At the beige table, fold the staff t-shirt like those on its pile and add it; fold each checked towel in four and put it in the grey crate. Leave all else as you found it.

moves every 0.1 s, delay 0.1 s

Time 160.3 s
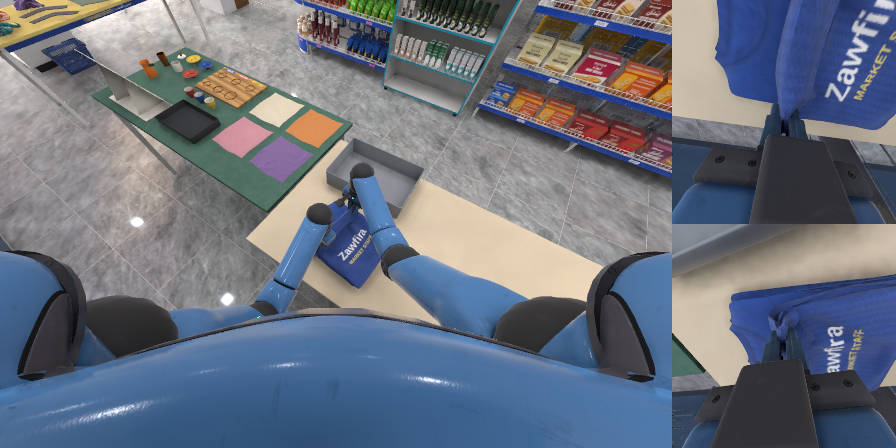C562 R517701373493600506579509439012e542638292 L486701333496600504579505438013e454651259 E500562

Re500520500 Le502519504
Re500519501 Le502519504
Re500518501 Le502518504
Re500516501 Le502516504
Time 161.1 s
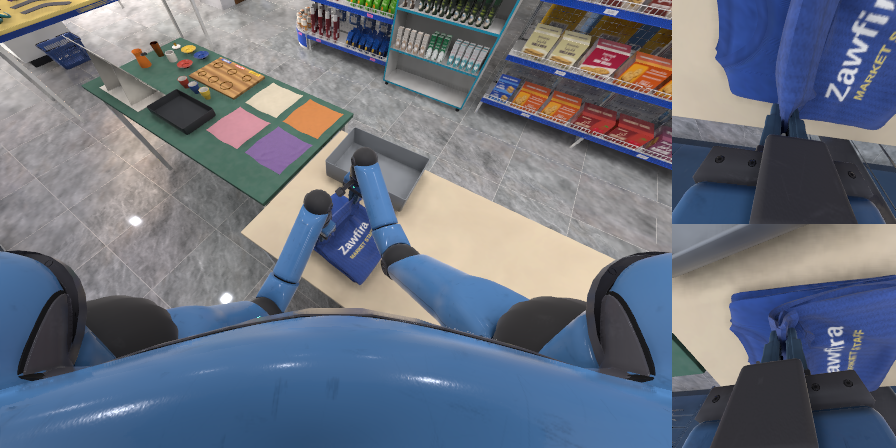C562 R517685373493600505579509439012e542638293 L486685333496600504579505438013e455651262 E500562

L500501499
hold
hold
hold
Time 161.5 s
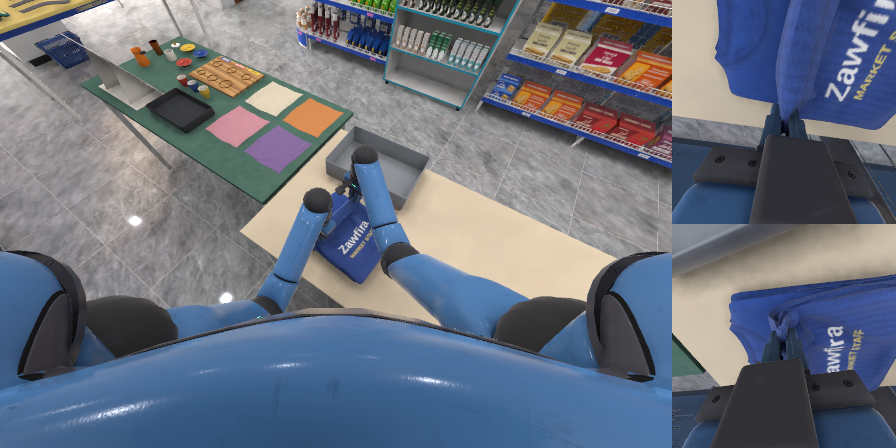C562 R517684373493600505579509439012e541638293 L486684333496600504579505438013e455651262 E500562

hold
hold
R498502501 L498501502499500500500
R495504503 L495504504
R493506506 L493506506499500499500
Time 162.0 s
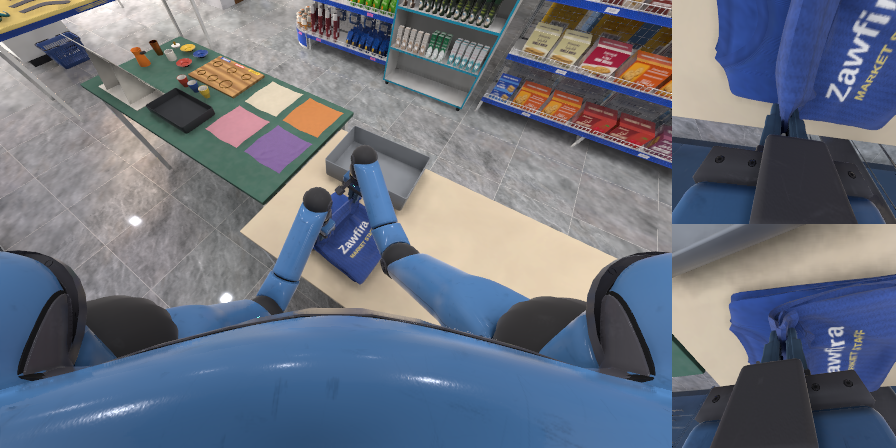C562 R517684373493600505579509439012e541637293 L486684333496600503579505438013e455651263 E500562

R491508508501501500500 L491508507499500498500
R490509508 L490508508499500499500
R491508508 L490508507498500499500
R491508508 L491508507
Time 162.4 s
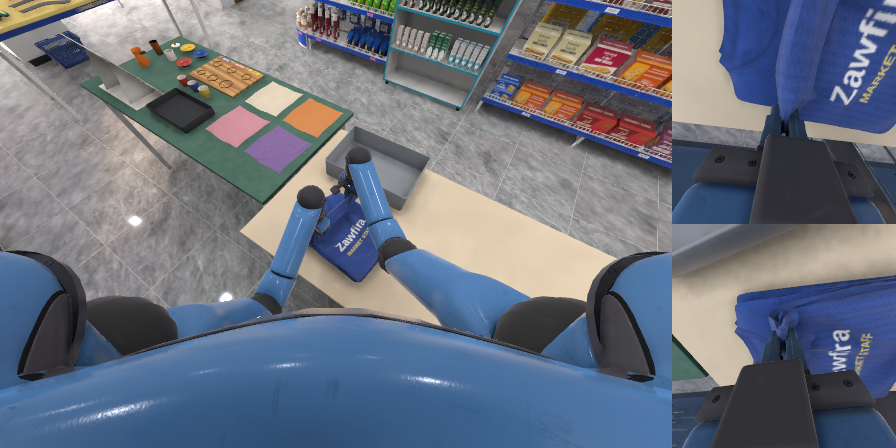C562 R513688376493600506578509438012e539635296 L482688336498600501579502438013e455650264 E500562

R491509507 L491509508499500499500
R492510507 L491510507
R492511506501500501500 L492511506
R492511506 L492511506
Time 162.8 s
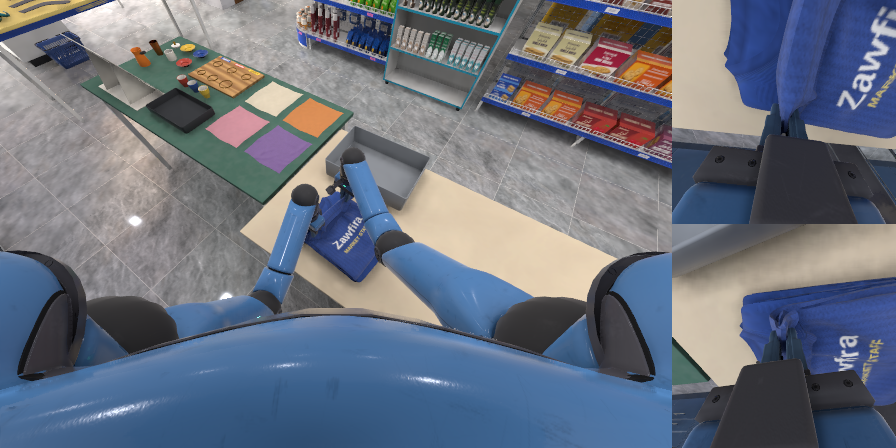C562 R509693380493600506578509438012e537632299 L478693340500600499579500439013e454650266 E500562

R493511506501500501500 L493511506
R494508505 L494509504
R495506503 L495506503
R497504501
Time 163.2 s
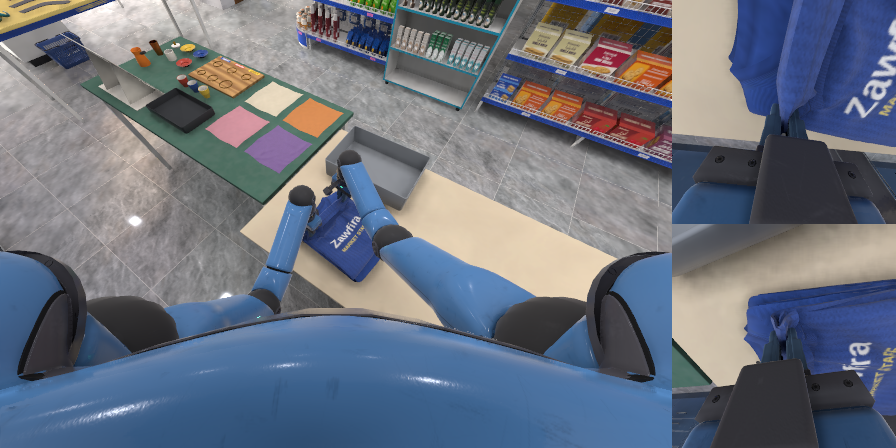C562 R506697382492599507578510439012e535630302 L475697342500600500579500439013e453650266 E500562

L499501500
hold
R500501501500500501500
hold
hold
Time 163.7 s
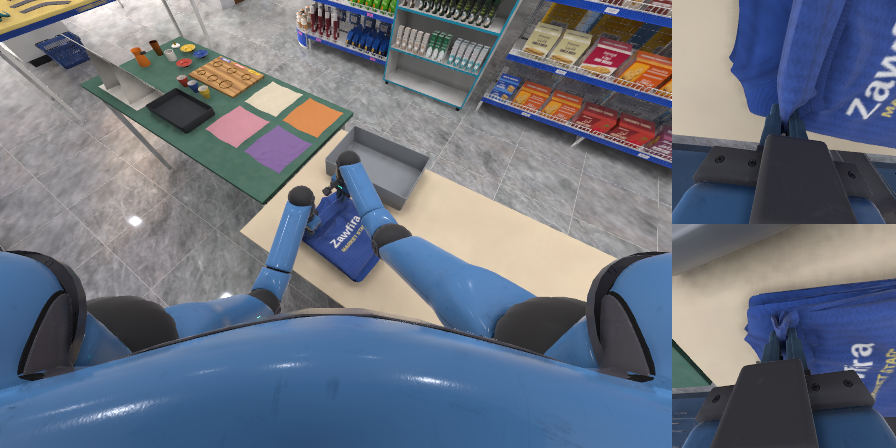C562 R506697382492599507578510439012e535629303 L474697342500600500579500439013e453650267 E500562

hold
R500501499 L501501500
R501501499 L502501499
R503502498500500499500 L502501498
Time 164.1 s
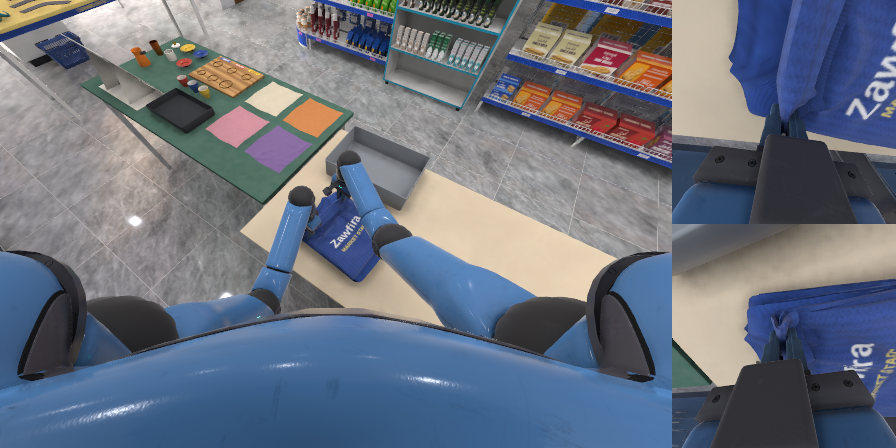C562 R506697382492599507578511439012e535629303 L475698342499600500579500439013e453650267 E500562

R504503497499500499500 L503502497
R504503496499500499500 L504502497
R505504496 L504502497
R505504496499500499500 L504502497
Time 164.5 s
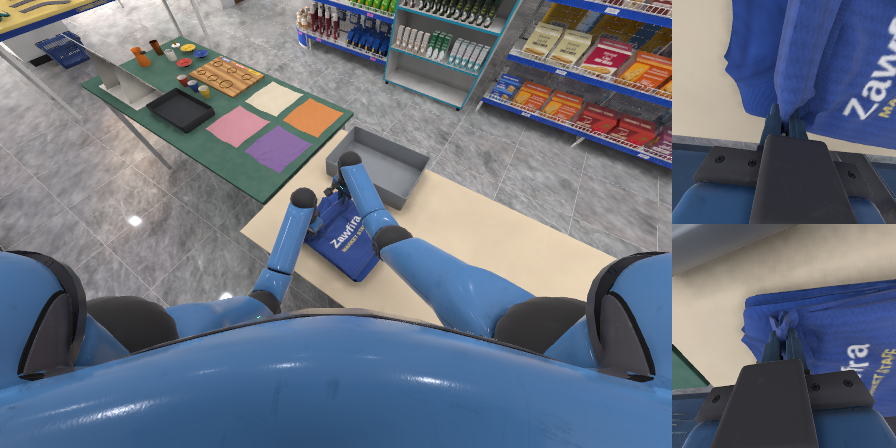C562 R507698381493600506578509439012e536630302 L476698341499600500579500439013e453650266 E500562

hold
R503503497 L502501498
R502503498499501499500 L501501499
hold
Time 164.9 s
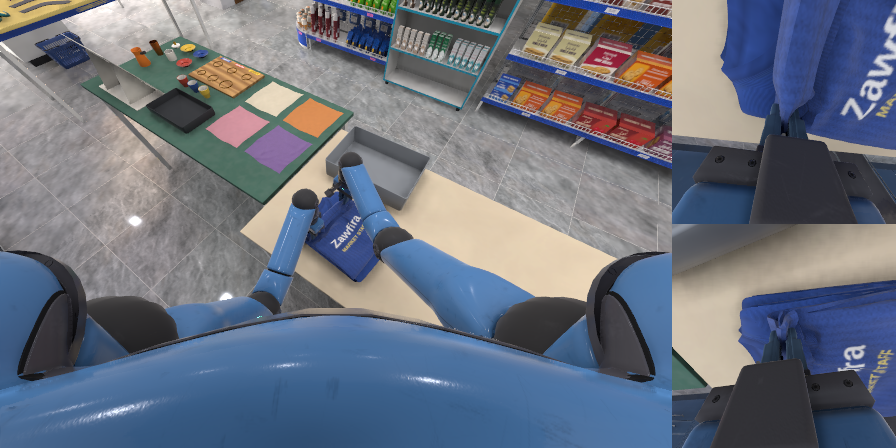C562 R508698380494600506578509439012e536631301 L477698340499600500579501439013e453650265 E500562

hold
R501502498499500499540 L500501499500500499540
R502502498498500499540 L501501499500500499540
R502502498498500499540 L501501499499500500540
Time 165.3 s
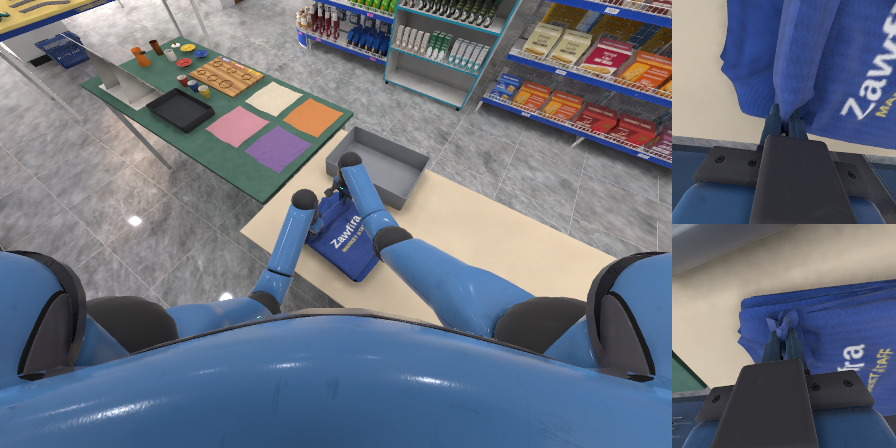C562 R508698380495600505578507438012e536630302 L477698340500600500579500439013e453650265 E500562

R502502498499500499540 L502501499499500500540
R501501498499500499540 L502501499499500500540
R501500498499500499537 L501500499500500500540
L501499499500500500533
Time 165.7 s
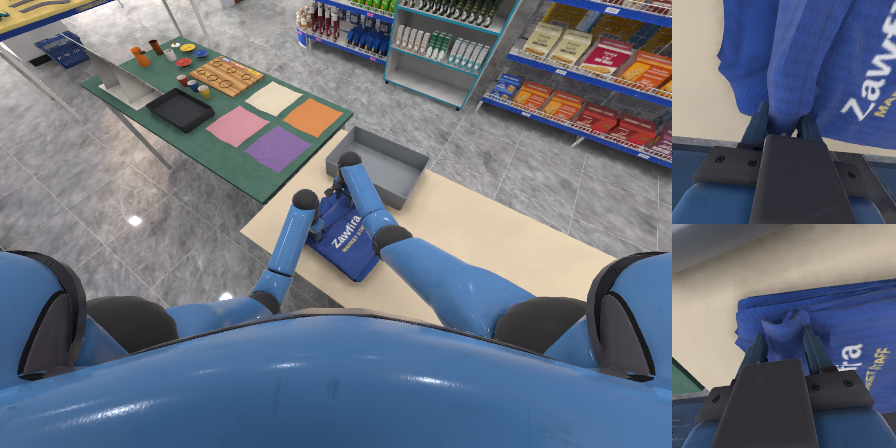C562 R509698380496600503578505438052e536630302 L478698340500600499579500439049e453650265 E500562

R501500499499500499500
R501500499
hold
hold
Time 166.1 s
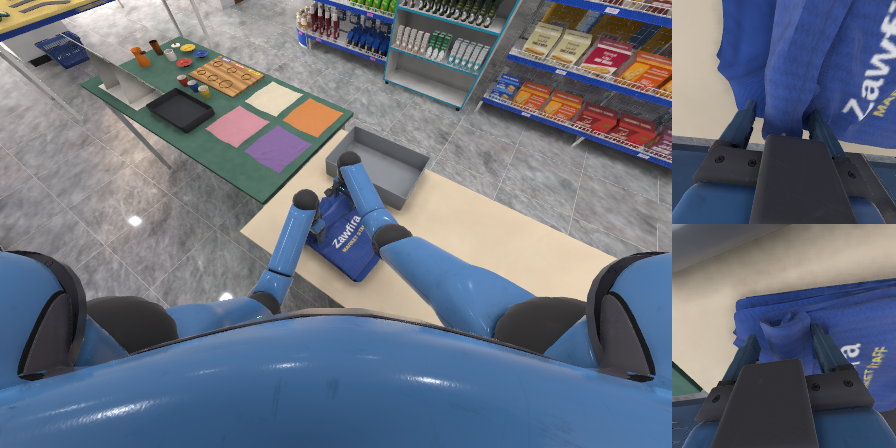C562 R509698379497600502578504438075e535629303 L478698340500600499579500439075e453650265 E500562

hold
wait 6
R501499499502500502500 L501498499502500503500
R503498498504500505500 L503497498505500506500
R505496496506500508500 L505496497508500509500
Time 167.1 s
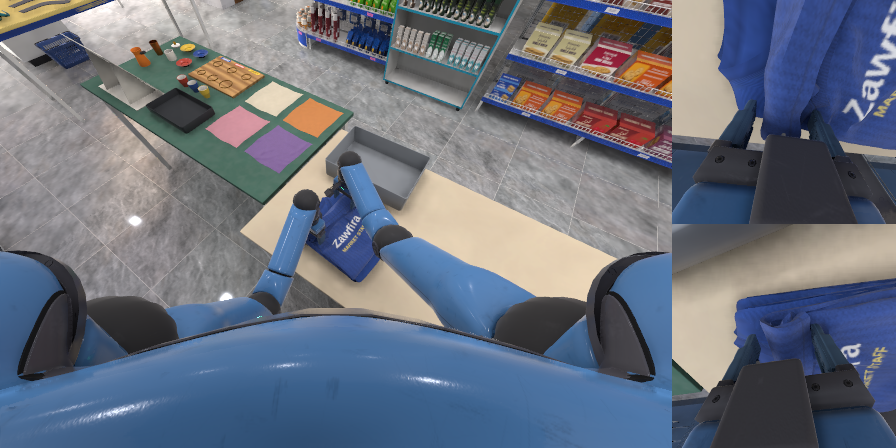C562 R509698379496600504578505438075e536630301 L478698339498600501579502439075e454650264 E500562

R505495496508500510500 L506495496509500511500
R505497496509500511500 L506496496510500512500
R504499497509500512500 L504498498510500513500
R502500498509500512500 L502500499509500512500
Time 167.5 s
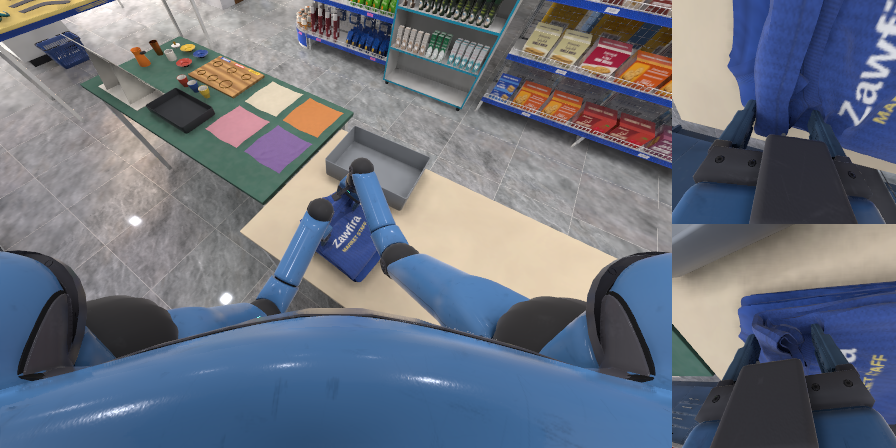C562 R511696378482597515576523440075e542639292 L480696338482597514577523440075e455651260 E500562

R500501500509500510500 L500501500508500510500
R495501503505500506500 L495501503505500506500
R490500507502500503500 L490500507502500503500
R488500510 L488500509
